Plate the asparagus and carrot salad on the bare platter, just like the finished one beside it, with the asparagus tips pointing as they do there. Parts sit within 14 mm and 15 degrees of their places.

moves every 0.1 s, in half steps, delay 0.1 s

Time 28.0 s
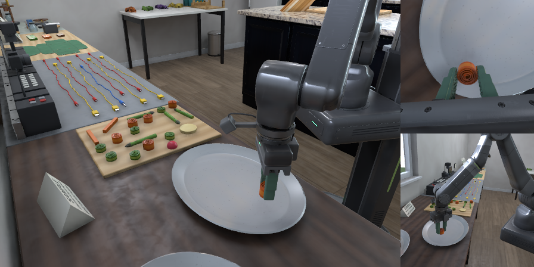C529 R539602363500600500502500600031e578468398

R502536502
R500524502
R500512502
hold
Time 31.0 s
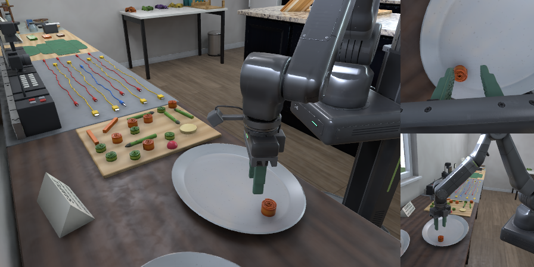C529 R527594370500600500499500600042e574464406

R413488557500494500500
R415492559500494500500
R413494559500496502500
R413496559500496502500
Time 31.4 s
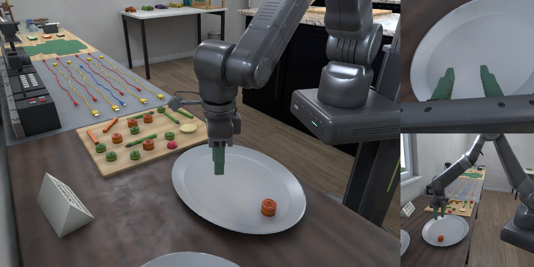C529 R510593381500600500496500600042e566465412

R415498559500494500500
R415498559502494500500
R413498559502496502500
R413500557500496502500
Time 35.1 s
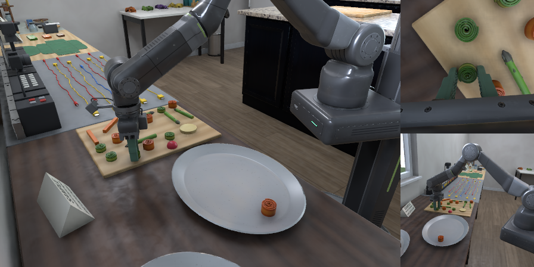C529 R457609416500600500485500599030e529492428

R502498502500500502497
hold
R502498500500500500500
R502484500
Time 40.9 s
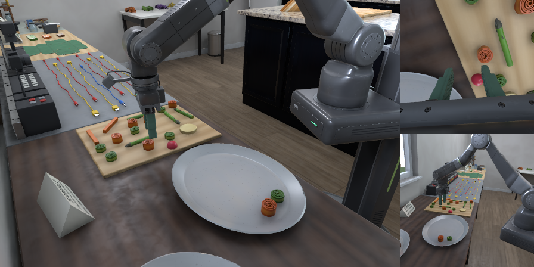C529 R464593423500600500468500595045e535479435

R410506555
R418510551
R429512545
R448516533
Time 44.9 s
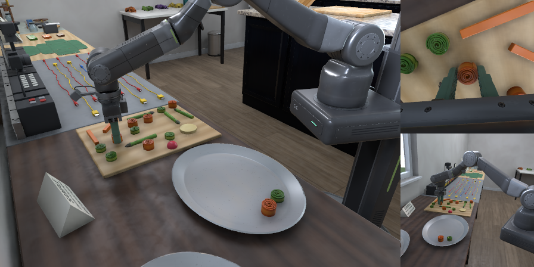C529 R439608438500600500468500595032e519503441

hold
hold
R502484500
R502460500
R515440494500496502500
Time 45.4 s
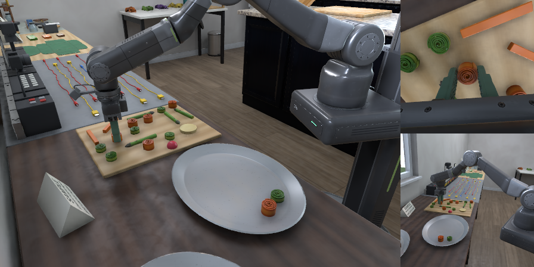C529 R439604438500600500468500595032e520500441

R540436482500492500500
R566446469500490500500
R585464459500488500500
R593478456500486500500
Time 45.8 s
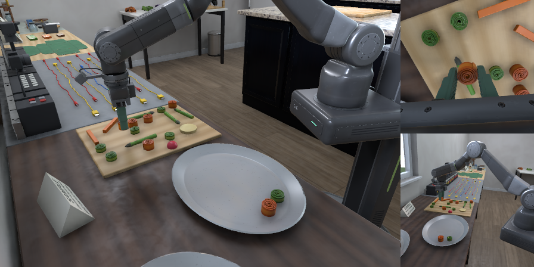C529 R452593432500600500461500592032e530484438

R598486454500488500500
R598492454500488498500
R598494454500488498500
R598496454500488500500
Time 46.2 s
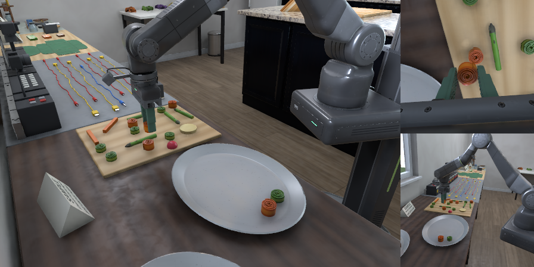C529 R473591422500600500452500588032e542472433

R598498452500488500500
R598498452500486498500
R598498454500486498500
R598498454498488500500
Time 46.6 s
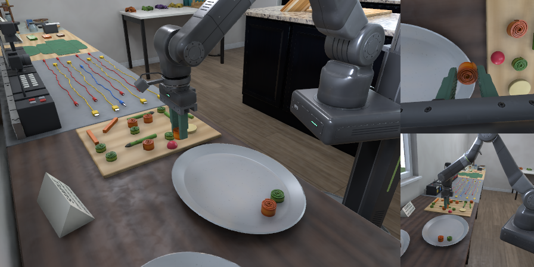C529 R494591411500600501444499583032e555463428

R598498454498488500500
R597500456500488500500
R596502454500488500500
R596504454500488498500
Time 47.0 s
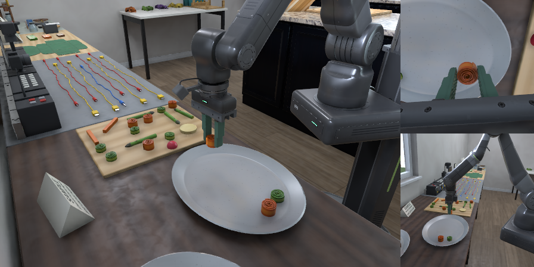C529 R513591402499600500437499578032e564459424

R597506456500488498500
R595512456498486500500
R595520456498486500500
R583532463500488498500
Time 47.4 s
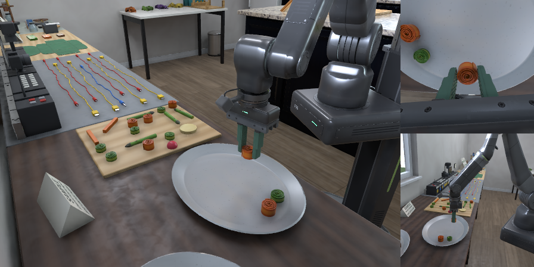C529 R537594390499600500429499570032e578456415

R561544472500490498500
R536550484498492500500
R515548496
R502538500
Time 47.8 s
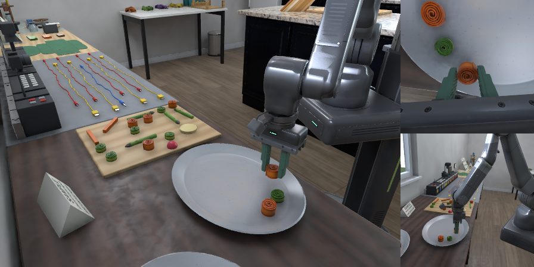C529 R546605386500600500425500566032e578462406

R500526502
R500514502
hold
hold
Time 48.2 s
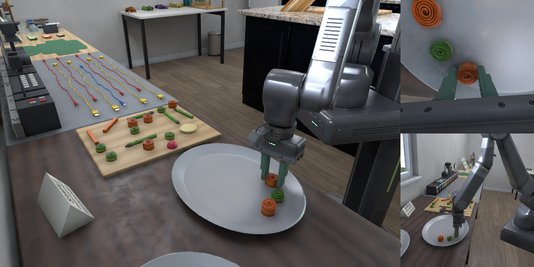C529 R546609386500600500425500566032e577465403

hold
R502498502500500500510
hold
hold
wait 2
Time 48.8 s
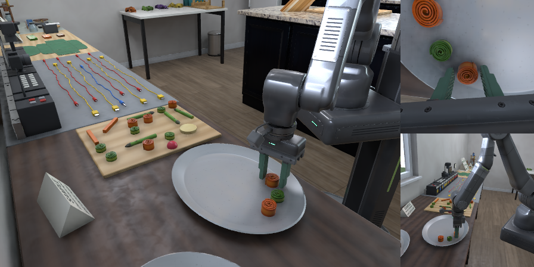C529 R546609386500600500425500566042e577464403

hold
R500486500
R500462500
R487444507
R462438514
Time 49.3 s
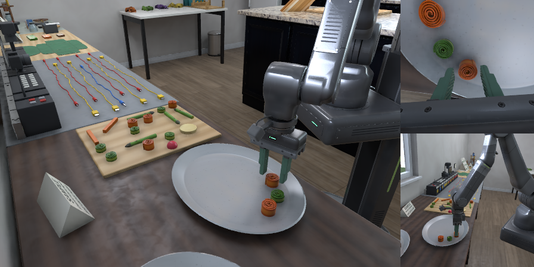C529 R545602386500600500425500566042e579460408

R436448519
R415466525
R404480528
R400488529
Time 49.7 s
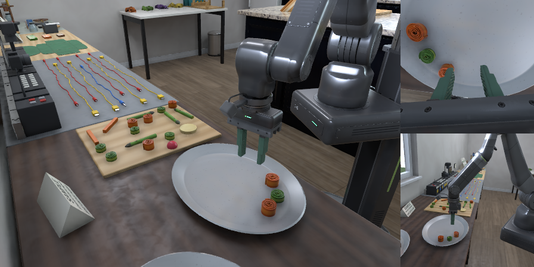C529 R527593391500600500425500566042e572458416

R400492529
R402494530
R400496529
R400498529
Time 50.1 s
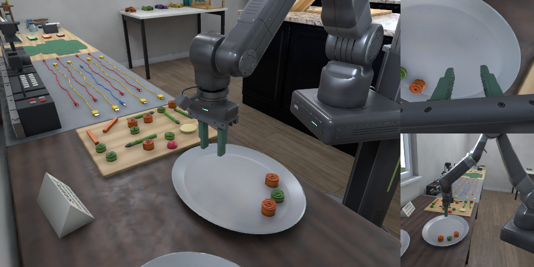C529 R505592397500600500425500566042e560463420

R402498528
R402498528
R402500530
R402500530
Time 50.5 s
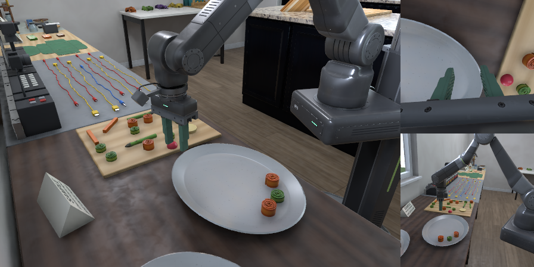C529 R482592403500600500425500566042e548471424

R402500528
R400500527
R400502527
R402506530
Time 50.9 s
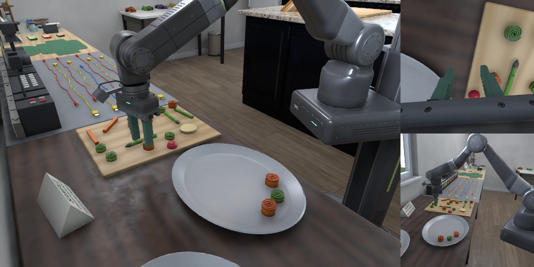C529 R460593409500600500425500566042e535483427

R411510526
R425512522
R446514516
R469518511
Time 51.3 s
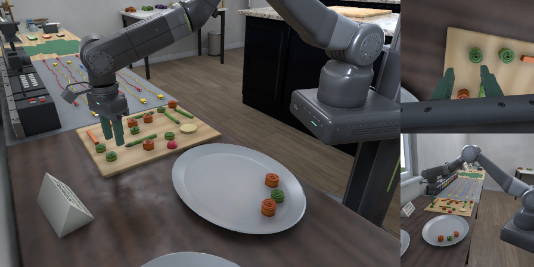C529 R443596414500600500425500566042e525497429

R485514504
R496506502
hold
hold
R502512500
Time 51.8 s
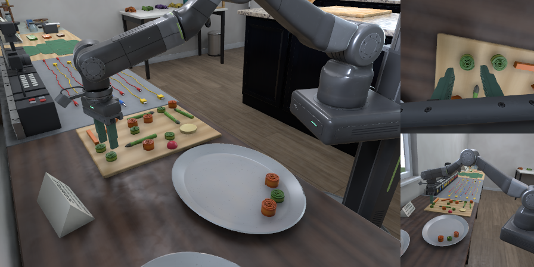C529 R441598415500600500425500566042e524500429

R502526500
R502536500
R502538500
R502532500
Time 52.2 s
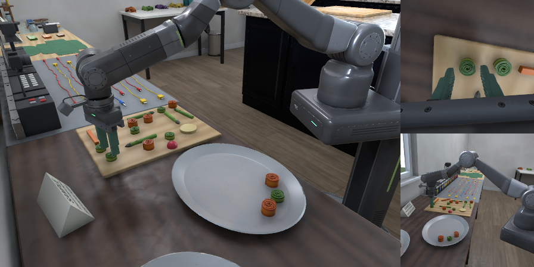C529 R441605415500600500425500566042e522504428

R502522502
R502510502
hold
hold
